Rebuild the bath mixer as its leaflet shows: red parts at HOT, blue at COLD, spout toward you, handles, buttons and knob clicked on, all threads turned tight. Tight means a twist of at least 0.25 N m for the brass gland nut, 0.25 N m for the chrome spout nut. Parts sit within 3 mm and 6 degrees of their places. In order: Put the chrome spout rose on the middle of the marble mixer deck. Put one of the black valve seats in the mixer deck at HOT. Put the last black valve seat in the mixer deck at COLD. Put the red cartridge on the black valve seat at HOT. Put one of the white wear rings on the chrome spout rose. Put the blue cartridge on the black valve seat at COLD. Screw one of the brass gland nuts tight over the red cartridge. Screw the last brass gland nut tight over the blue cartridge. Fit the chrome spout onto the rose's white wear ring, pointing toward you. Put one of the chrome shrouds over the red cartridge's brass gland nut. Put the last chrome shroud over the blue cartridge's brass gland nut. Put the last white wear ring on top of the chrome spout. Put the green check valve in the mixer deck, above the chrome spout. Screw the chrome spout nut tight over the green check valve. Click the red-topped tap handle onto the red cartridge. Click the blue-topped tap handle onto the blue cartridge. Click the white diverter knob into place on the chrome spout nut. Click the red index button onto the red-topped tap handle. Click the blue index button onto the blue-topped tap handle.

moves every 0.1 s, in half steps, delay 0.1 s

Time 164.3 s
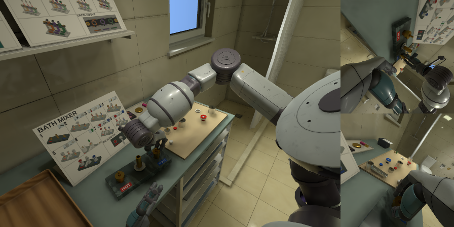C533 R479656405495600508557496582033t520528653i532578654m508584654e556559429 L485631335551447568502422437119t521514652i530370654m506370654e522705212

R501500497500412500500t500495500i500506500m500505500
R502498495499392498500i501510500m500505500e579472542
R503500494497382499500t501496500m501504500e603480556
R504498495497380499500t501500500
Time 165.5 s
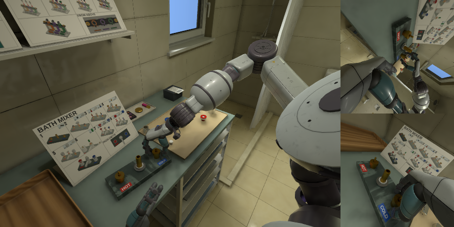C533 R481656402497600496401498517044t521525653i533589654m509590654e602554448 L485631335551447568502422437119t521514652i530370654m506370654e522705212

R500498500498452501500e510500502
R501498502498454501500e519548524
R501500502498452501500e523588538
R502502504497450499500e523612542
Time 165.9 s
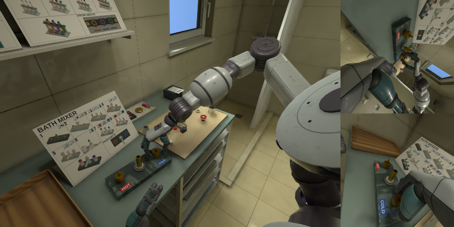C533 R481656402499600496401498483044t521525653i533589654m509590654e605561451 L485631335551447568502422437119t521514652i530370654m506370654e522705212

R501500502497450499500e514614535
R501498502500450500500
R501498502500444500500
R501498502500434500500
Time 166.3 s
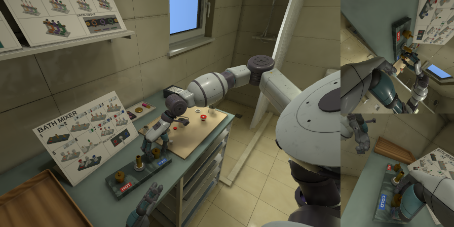C533 R481656403500600496414498449044t521525653i533589654m509590654e606580456 L485631335551447568502422437119t521514652i530370654m506370654e522705212

R502502504500428500500
R500502504500418500500e442552493
R497500504500406500500
R496498502502396499500e397534473
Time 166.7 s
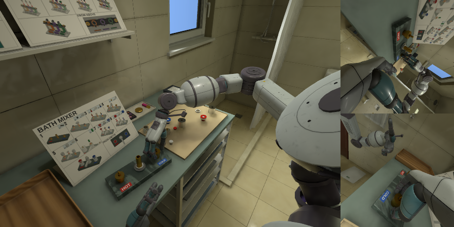C533 R482656404501600498452498412044t521525653i533589654m509591654e596592455 L485631335551447568502422437119t521514652i530370654m506370654e522705212

R497502504502388499500m500499500e385524464
R495500503502384499500e382506454
R496500502502384499500e383486447
R496500500502384499500e393478444
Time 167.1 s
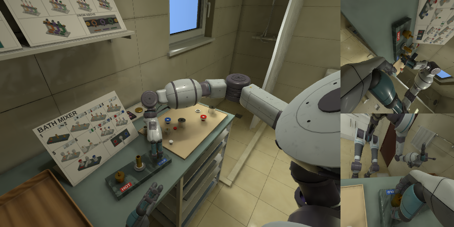C533 R481656405500600498528499404044t521525653i533589654m509591654e574595448 L485631335551447568502422437119t521514652i530370654m506370654e522705212

R496498500504384500500
R495498498504392500500e422484451
R496498500504432498500
R498498501
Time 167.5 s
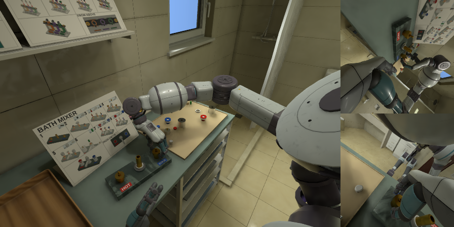C533 R481656405499600498587500451044t521525653i533589654m509590654e560592440 L485631335551447568502422437119t521514652i530370654m506370654e522705212

hold
hold
hold
Rt500499500
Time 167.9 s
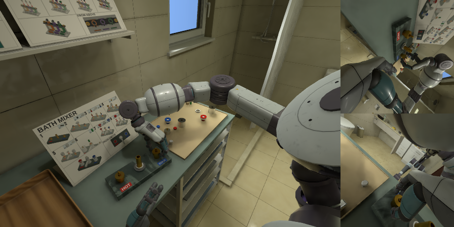C533 R481656405500600499589500454044t521525653i533589654m509590654e559592439 L485631335551447568502422437119t521514652i530370654m506370654e522705212

Rt500503500i500497500m500496500e499488498
R500500500500504500500t500504500i500496500m500495500
R500500500500506500500i500496500m500495500e502478499
R500500500500506500500t500503501i500496501m500501500e504478500
